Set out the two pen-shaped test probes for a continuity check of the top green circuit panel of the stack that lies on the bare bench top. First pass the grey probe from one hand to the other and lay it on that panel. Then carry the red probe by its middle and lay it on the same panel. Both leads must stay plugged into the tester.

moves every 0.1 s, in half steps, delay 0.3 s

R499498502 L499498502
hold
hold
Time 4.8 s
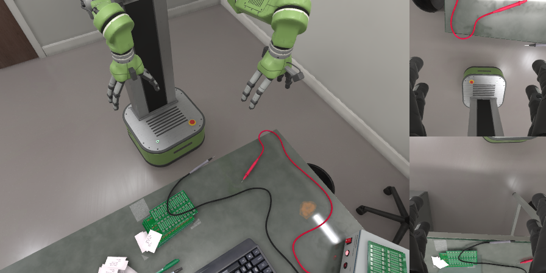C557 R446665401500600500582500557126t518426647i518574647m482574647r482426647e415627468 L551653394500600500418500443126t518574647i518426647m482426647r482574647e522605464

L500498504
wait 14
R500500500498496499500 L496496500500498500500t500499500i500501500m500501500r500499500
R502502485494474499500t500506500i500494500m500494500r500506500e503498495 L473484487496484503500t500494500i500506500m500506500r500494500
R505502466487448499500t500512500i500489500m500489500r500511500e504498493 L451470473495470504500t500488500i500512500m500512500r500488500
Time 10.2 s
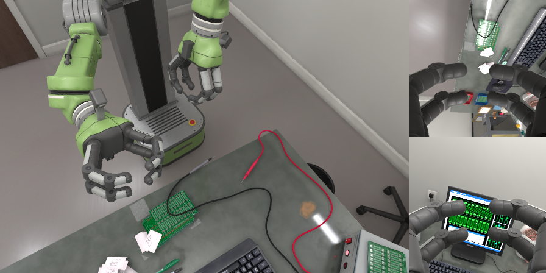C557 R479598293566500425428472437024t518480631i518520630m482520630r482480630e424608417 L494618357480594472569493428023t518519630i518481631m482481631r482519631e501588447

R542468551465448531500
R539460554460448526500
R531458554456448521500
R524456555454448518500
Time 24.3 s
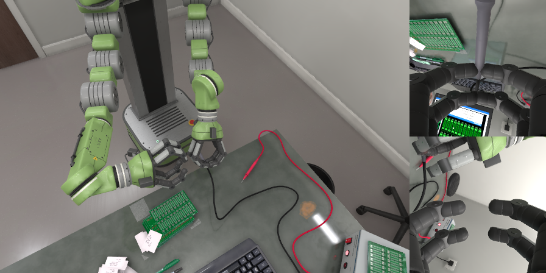C557 R491659337591520536505408539024t518480631i518520630m482520630r482480630e424657390 L506691348501574432592526529002t518510631i518492631m482494630r482506630e500689454

R515526511497502501500 L535462490466452545500
R526552515 L537460491465454547500
R529558514497502501500 L541456488465458547500
R522544510 L541456488467464543500
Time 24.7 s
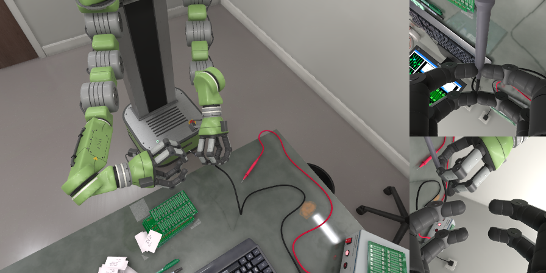C557 R491660337591520536505408539024t518480631i518520630m482520630r482480630e424657390 L514683345510557419559562552002t518510631i518493631m482494630r482506630e501693457

R511522509 L527470492477478528500
hold
hold
hold
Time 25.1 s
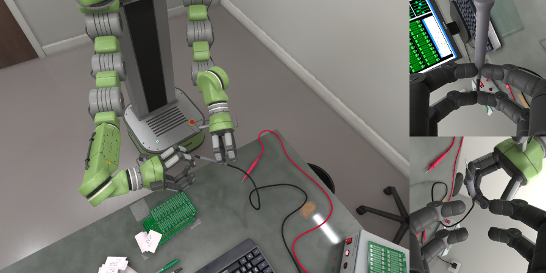C557 R496671338591521535506409540024t518480631i518520630m482520630r482480630e426666393 L522674342519542411521586546002t518510631i518493631m482494630r482506630e503695458

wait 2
R502498505
R501496507
R501496507
hold
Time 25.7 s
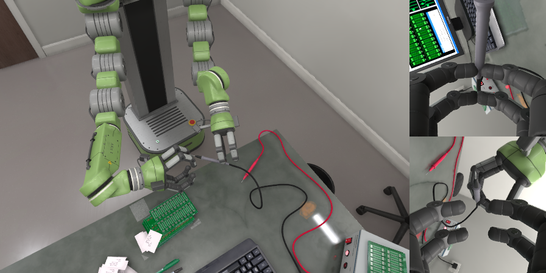C557 R496671339591521535506409540024t518480631i518520630m482520630r482480630e426667393 L522674342519541411519588544002t518510631i518493631m482494630r482506630e503695458

hold
R524506514499498502500
R548514525497494501500
R554514526
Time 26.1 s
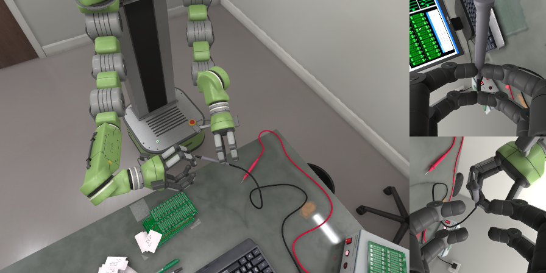C557 R496671339591521535506409541024t518480631i518520630m482520630r482480630e426667393 L522674342519541411519588544002t518510631i518493631m482494630r482506630e503695458

R544510520500498500500
R530506517
R520504513
R511500509
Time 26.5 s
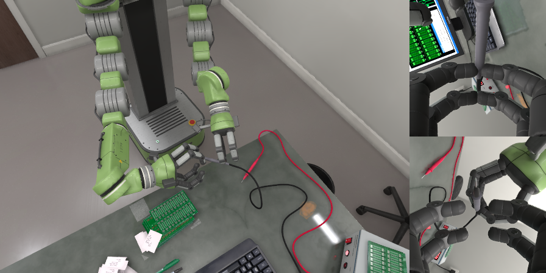C557 R504673342590522537505409542024t518480631i518520630m482520630r482480630e431669394 L522674342519541411519588544002t518510631i518493631m482494630r482506630e503695458

hold
R500498504
hold
hold
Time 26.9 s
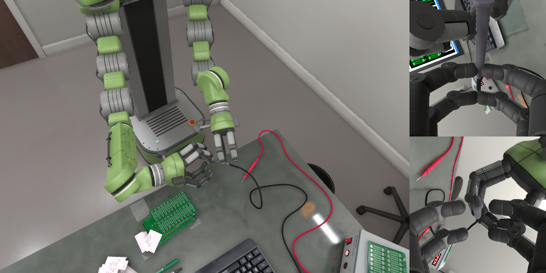C557 R509674344590522537505409541024t518480631i518520630m482520630r482480630e433670395 L522674342519541411519588544002t518510631i518493631m482494630r482506630e503695458

hold
Rt500506500i500495500m500495500r500505500
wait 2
Rt500503500i500495500m500495500r500505500
Rt500502500i500495500m500495500r500505500
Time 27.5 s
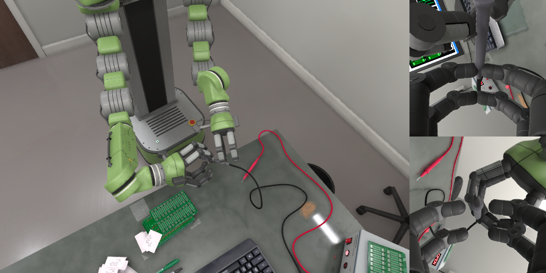C557 R509674344590522537505409541022t518481631i518519630m482519630r482481630e433671395 L522674342519541411519588544002t518510631i518493631m482494630r482506630e503695458

Rt500503500m500495500r500505500
Rt500503500i500495500m500495500r500505500
Rt500504500i500495500m500495500r500505500
Rt500499500i500501500m500495500r500505500
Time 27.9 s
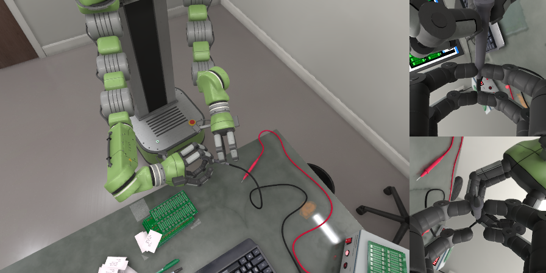C557 R509674344590522537505409541010t518487631i518513630m482513630r482487630e433671395 L522674342519541411519588544002t518510631i518493631m482494630r482506630e503695458

Ri500501499m500495500r500505500
Rt500502498i500496498m500498499r500502499
Rt500505497i500492496m500496496r500504496
Rt500507496i500489495m500493494r500507494
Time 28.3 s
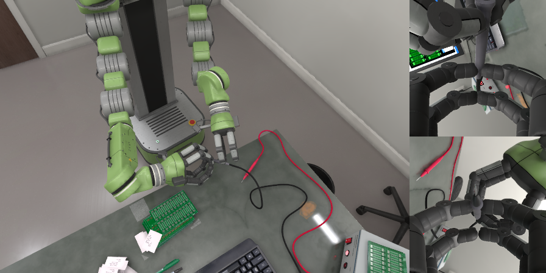C557 R509674344590522537505409541006t518488632i518511631m482507631r482493631e433671395 L522674342519541411519588544002t518510631i518493631m482494630r482506630e503695458

hold
Rm500494497r500506497
Rt500506497
hold
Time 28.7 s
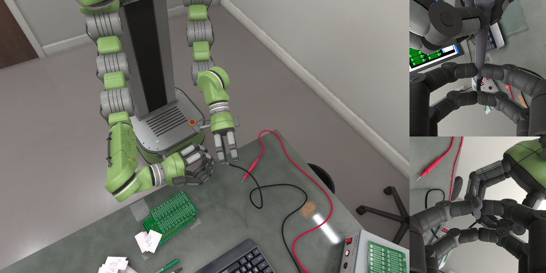C557 R509674344590522537505409541005t518489630i518509630m482506629r482494629e433671395 L522674342519541411519588544001t518510631i518493631m482494630r482506630e503695458

hold
Lt500497498i500505498m500504498r500496498
Lt500499500i500501500m500501500r500499500
Lt500501500i500499500m500499500r500501500
Lt500502500i500498500m500498500r500502500
Lt500502499i500498499m500498499r500502499
Lt500503499i500497499m500497499r500503499
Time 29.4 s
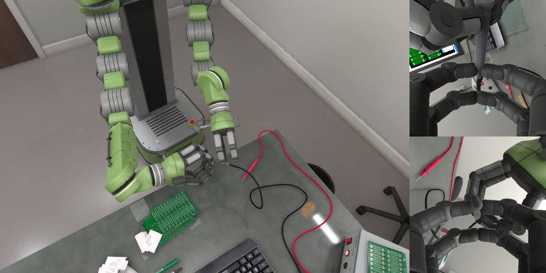C557 R509674344590522537505409541005t518489630i518509630m482506629r482494629e433671395 L522674342519541411519588544002t518510631i518492632m482494630r482506630e503695458

Lt500508500i500491499m500490500r500510500
Lt500512500i500486499m500485500r500515500
Lt500510501m500486501r500514501
Lt500505501
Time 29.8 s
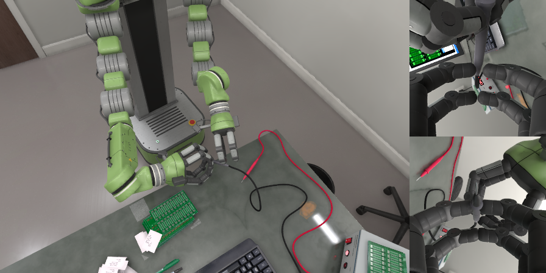C557 R509674344590522537505409541005t518489630i518509630m482506629r482494629e433671395 L522674342519541411519588544007t518513630i518490631m482492630r482508630e503695458

Lt500501500
hold
hold
hold
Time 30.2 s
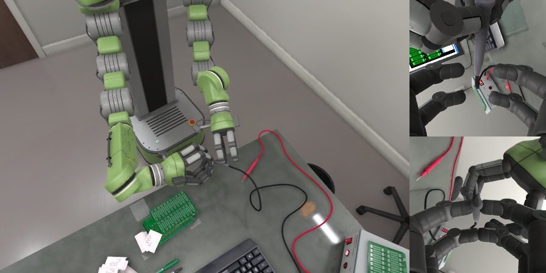C557 R509674344590522537505409541005t518489630i518509630m482506629r482494629e433671395 L522674342519541411519588544032t518524631i518477631m482477631r482523631e503695458

L498490520
L493478549
L497470579
L512468598
R491506495492500502500 L527470607
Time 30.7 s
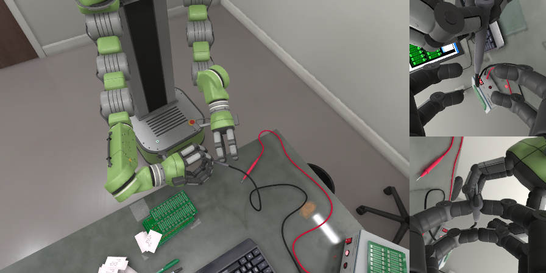C557 R509674344590522537505409541005t518489630i518509630m482506629r482494629e433671395 L522673344519541411519588544032t518524631i518476631m482476631r482524631e503696459

R473520474476502505500 L537474606
R459532459464502507500 L542478606
R456534455458502509500 L544480605
R461532460456502510500 L546480606
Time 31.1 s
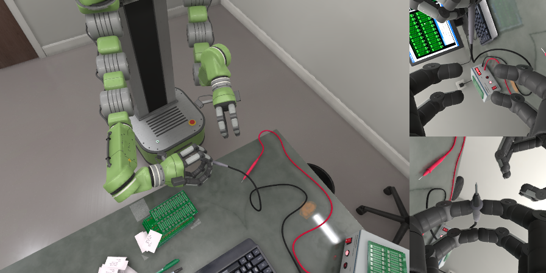C557 R507675343590524537506411545005t518489630i518509630m482506629r482494629e433670395 L525667364519540410519588544032t518524631i518476631m482476631r482524631e504702465

R464528462455502511500 L546480606
R465528464455500514500 L546480606
R467526465455498514500 L546480606
R467526465457496515500 L546480606
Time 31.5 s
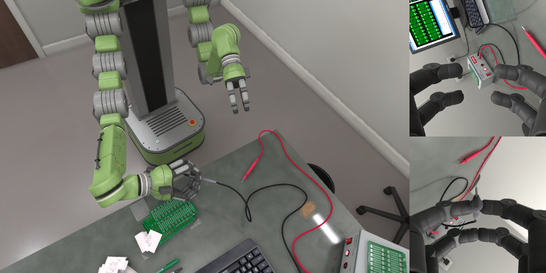C557 R499683333589538526511428569005t518489630i518509630m482506629r482494629e429668392 L534663385519540410519588544032t518524631i518476631m482476631r482524631e511706472

R466528467456496517500 L546480606
R466528467458494518500 L545480603
R464532466458494518500 L543482600
R461534467459492520500 L532486578
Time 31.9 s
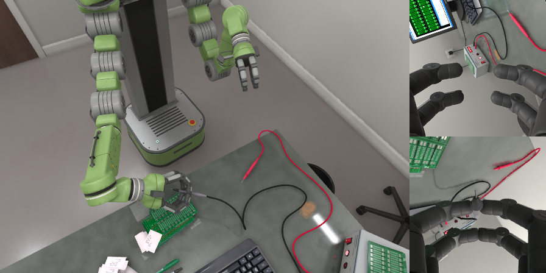C557 R492690325584553514515454587004t518489630i518509630m482506629r482494629e427669391 L543659406519540410519588543032t518524631i518476631m482476631r482524631e519708479

R458542469460490521500 L517492539
R458546477466492520500
R462552490473494515500
R472542500483496509500
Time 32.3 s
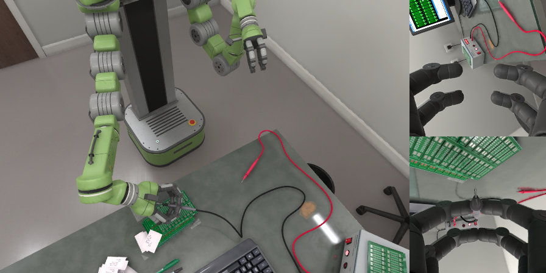C557 R485696318576564502514480597005t518489630i518509630m482506629r482494629e425671391 L550656422519540410519588544032t518524631i518476631m482476631r482524631e529707488

R486518504
hold
hold
hold
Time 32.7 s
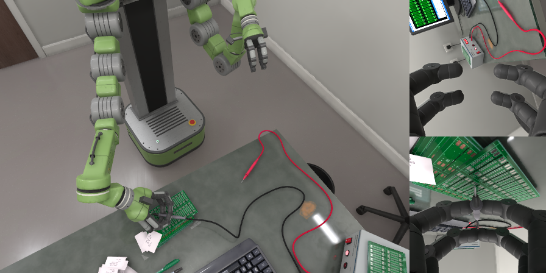C557 R476707314569572493510500600005t518489630i518509630m482506629r482494629e424678393 L550656423519541411519588544032t518524631i518476631m482476631r482524631e530706488

R507512504
R511526504501502498500
R510528503
R503520502
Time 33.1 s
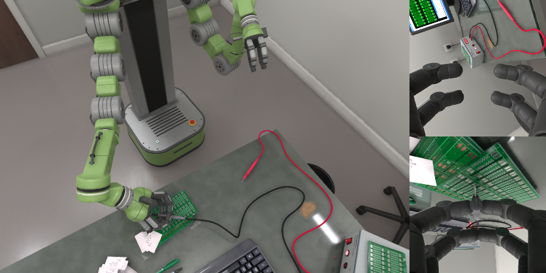C557 R477707314569572493510501599005t518489630i518509630m482506629r482494629e423678394 L550656423519541411519588544032t518524631i518476631m482476631r482524631e530706488

hold
hold
hold
hold
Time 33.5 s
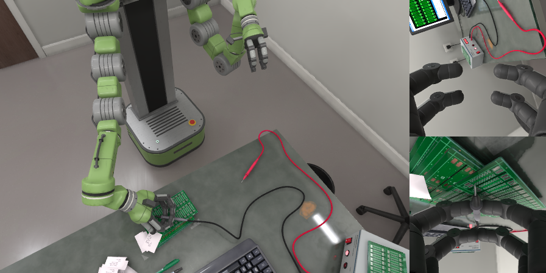C557 R478712314569572493511500599005t518489630i518509630m482506629r482494629e424680394 L550656423519541411519588544032t518524631i518476631m482476631r482524631e530706488

Rt500504498i500493496m500495497r500505497
Rt500501499i500497499m500498499r500502499
Rt500499500i500501500m500501500r500499500
Rt500499500
Rt500498500i500502500m500502500r500498500
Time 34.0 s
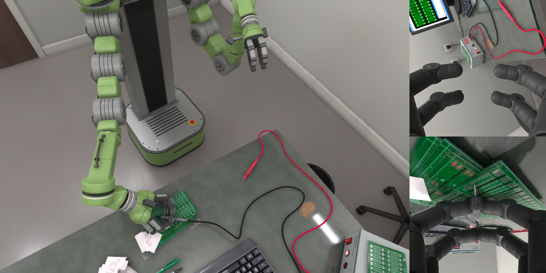C557 R478712314569572492511500599005t518489631i518509630m482506629r482494629e424681394 L550656423519541411519588544032t518524631i518476631m482476631r482524631e530706488

Ri500502500m500503500r500497500
Rt500494500i500506500m500507500r500493500
Rt500494500i500508500m500510501r500490501
Rm500509501r500491501
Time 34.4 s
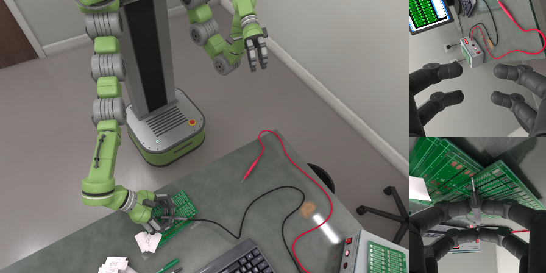C557 R478712314569572492511500599008t518487631i518511631m482507630r482493630e424681394 L550656423519541411519588544032t518524631i518476631m482476631r482524631e530706488

Rt500499500
Rm500503500r500497500
hold
R501494503
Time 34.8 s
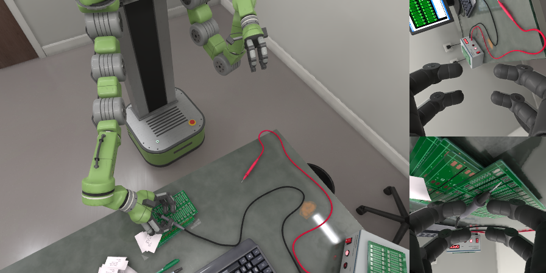C557 R478712314569572492511500599022t518480631i518518631m482517631r482483631e424681394 L550656423519541411519588544032t518524631i518476631m482476631r482524631e530706488

R501474503
R503450506501502503500
R527438522503508504500
R555442540505516507500
R579462556509530512500
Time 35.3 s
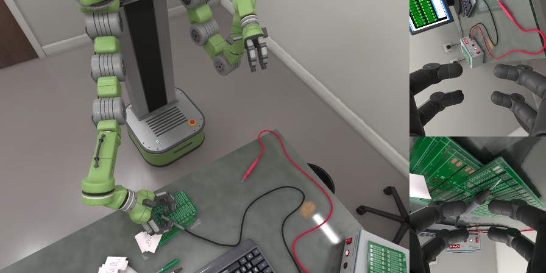C557 R478711314569572493511500599022t518481631i518519631m482519630r482481630e424680394 L550656423519541411519588544032t518524631i518476631m482476631r482524631e530706488

R590482564512544516500
R594498569514554517500
R594500566512558516500
R591500562509562512500
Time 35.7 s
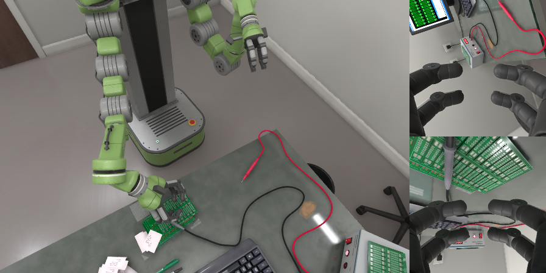C557 R487700320564576487523497597022t518481631i518519631m482519630r482481630e431682398 L550656423519541411519588544032t518524631i518476631m482476631r482524631e530706488

R588502561508564511500
R585502561506564510500
R585502561502564508500e583494549
R589504561497564505500
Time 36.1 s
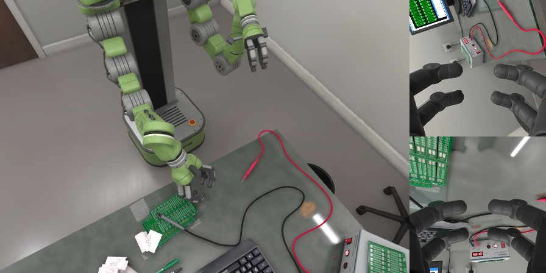C557 R506700333547583471560495580022t518481631i518519631m482519630r482481630e446688410 L550656423519541411519588544032t518524631i518476631m482476631r482524631e530706488

R591504562495564504500
R593500563492562502500
R590502564490558501500
R584502559489548499500
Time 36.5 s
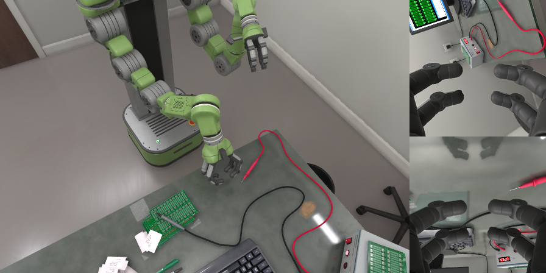C557 R523702345525586456589498545022t518481631i518519631m482519630r482481630e462688420 L550656423519541411519588544032t518524631i518476631m482476631r482524631e531706488

R570502551491536500500
R541502530494520499500
hold
R496500500
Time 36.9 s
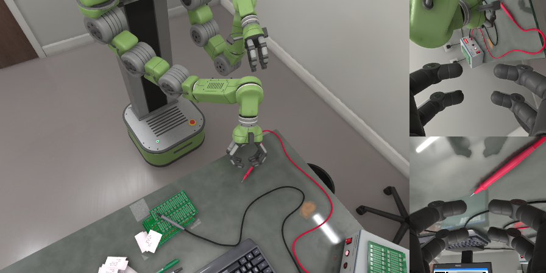C557 R542702357503583445600501506022t518481631i518519631m482519630r482481630e479677430 L551656423519541411519588544032t518524631i518476631m482476631r482524631e531706488

R496498500
hold
hold
R496498500
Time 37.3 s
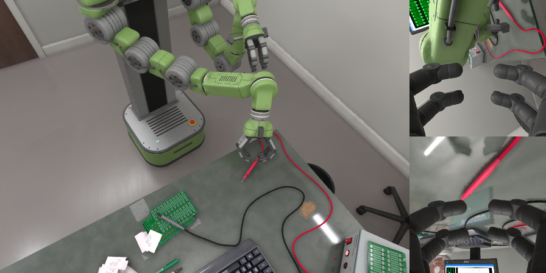C557 R547703361498582443600500497022t518481631i518519631m482519630r482481630e483672433 L551656423519541411519588544032t518524631i518476631m482476631r482524631e531706488

R494498499
hold
hold
hold
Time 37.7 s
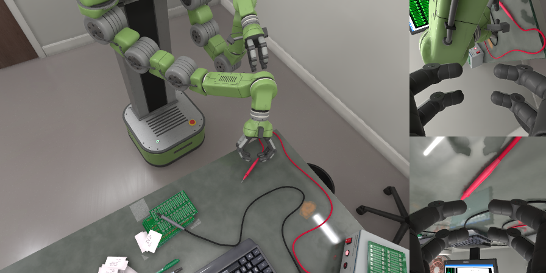C557 R547703361498582443600500498022t518481631i518519631m482519630r482481630e483672433 L551656423519541411519588544032t518524631i518476631m482476631r482524631e531706488

R497526477t500498500i500502500m500502500r500498500
R494552458500498500500t500495500i500505500m500505500r500495500
R493558459
R496546479
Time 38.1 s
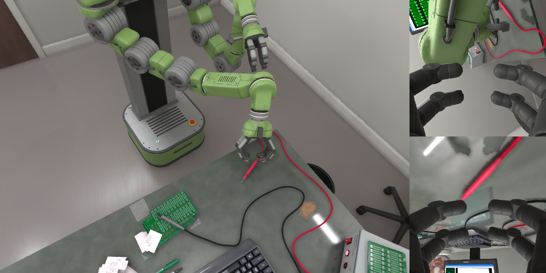C557 R547703361498582443600500498022t518481631i518519631m482519630r482481630e483673433 L551656423519541411519588544032t518524631i518476631m482476631r482524631e531706488

R497534494
R497522501
R497510501
hold
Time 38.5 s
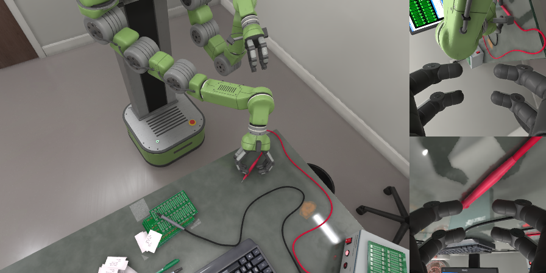C557 R547713353498582443600501498031t518476631i518524631m482523631r482477631e482673429 L551656423519541411519588544032t518524631i518476631m482476631r482524631e531706488

hold
R497502501t500505500i500497500m500497500r500503500
R497498501t500507500i500495500m500495500r500505500
hold
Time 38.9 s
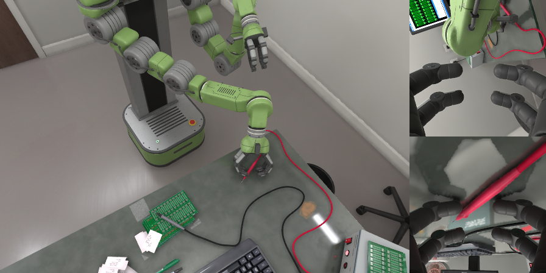C557 R547716353499582443600500498032t518476631i518524630m482524631r482476631e482674429 L551656423519541411519588544032t518524631i518476631m482476631r482524631e531706488

Ri500495500m500495500r500505500
Ri500495500m500495500r500505500
Rt500501500m500495500r500505500
Rt500502500i500495500m500495500r500505500
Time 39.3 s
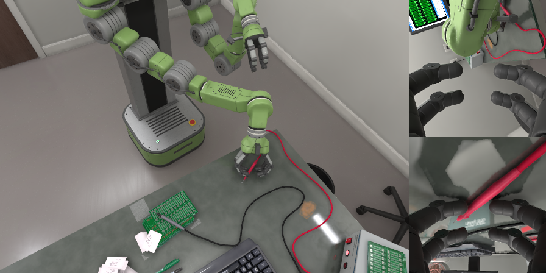C557 R547716353499582443600500498021t518483631i518520630m482520631r482480631e482674429 L551656423519541411519588544032t518524631i518476631m482476631r482524631e531706488

Rt500503500i500495500m500495500r500505500
Rt500504500m500495500r500505500
Rt500504500i500495500m500495500r500505500
Rt500499500i500501500m500495500r500505500
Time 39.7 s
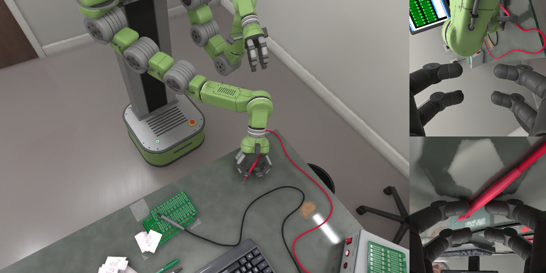C557 R547716353499582443600500498015t518484631i518515630m482514631r482486631e482674429 L551656423519541411519588544032t518524631i518476631m482476631r482524631e531706488

Rm500495500r500505500
Rm500495500r500505500
Rt500504498i500494497m500497497r500503497
Rt500507497i500490496m500494495r500506495
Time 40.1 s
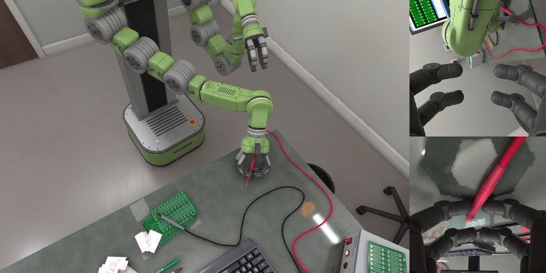C557 R547716353499582443600500498010t518486631i518512631m482509631r482491631e482674429 L551656423519541411519588544032t518524631i518476631m482476631r482524631e531706488

Ri500491497m500495496r500505496
hold
Rm500495498r500505498
Rt500505498
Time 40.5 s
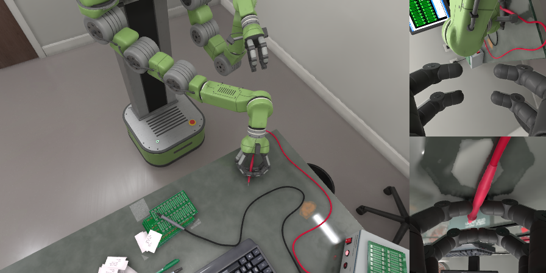C557 R547716353499582443600500498005t518488630i518509629m482506629r482494629e482674429 L551656423519541411519588544032t518524631i518476631m482476631r482524631e531706488

R496496503498500499500
R496482503489500499500
R493464501479500500500
R475442488470500500500
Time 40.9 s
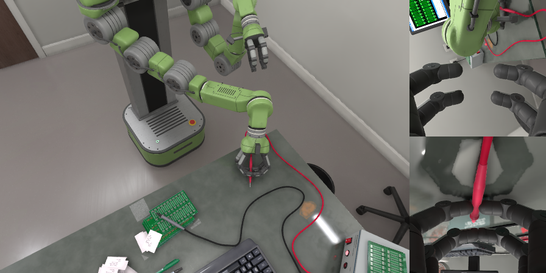C557 R547716353499582443600500498005t518488630i518509630m482506629r482494630e482674429 L551656423519541411519588544032t518524631i518476631m482476631r482524631e531706488

R451434473468500500500t500505497i500493497m500494497r500506497
R428448453477500501500t500506497i500492496m500492496r500508496
R411468439490504501500t500507496i500490495m500491495r500509495
R403484432500518500500t500508495i500489494m500490494r500510494
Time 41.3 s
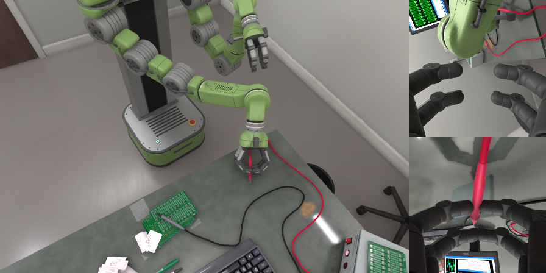C557 R544707351499572431600500499005t518489630i518509630m482506630r482494630e480680432 L551656423519541411519588544032t518524631i518476631m482476631r482524631e531706488

R403490436504534497500i500487493m500488493r500512493
R408492444504546497500t500509494i500487492m500488492r500512492
R409494454503550499500t500510494i500486492m500487492r500513492
R411496462502552501500i500485491m500486491r500514491
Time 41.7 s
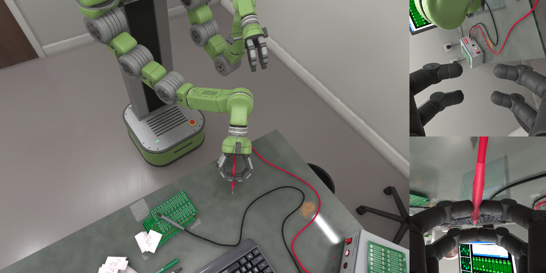C557 R526701339494568427600499491004t518489631i518509630m482506630r482494630e472687429 L550656423519541411519588544032t518524631i518476631m482476631r482524631e531706488

R413498467500552500500
R414500470497552501500e496460461 Le499500502
R410502472495552502500e494460462
R403504473494552503500e487460463
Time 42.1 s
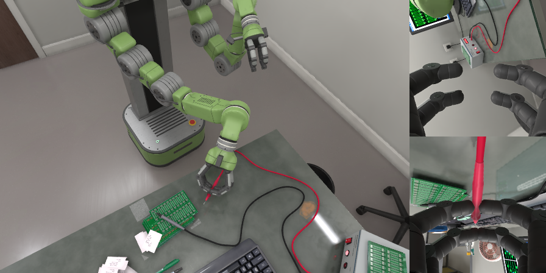C557 R507700330470569435590499457004t518489631i518509631m482506630r482494630e471680421 L551656423519541411519588544032t518524631i518476631m482476631r482524631e531706488

R400508474493548501500
R409516479497536498500
R427520487500524496500
R457514494
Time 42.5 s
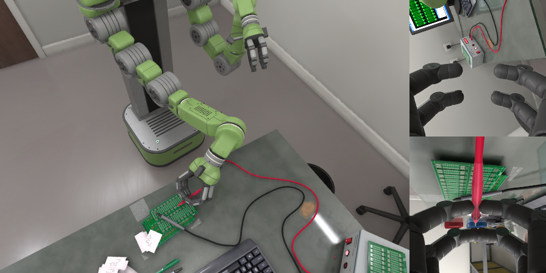C557 R488701324447566448569498427004t518489631i518509631m482506630r482494630e469672413 L551656423519541411519588544032t518524631i518476631m482476631r482524631e530706488

R484504500501504498500
hold
hold
hold
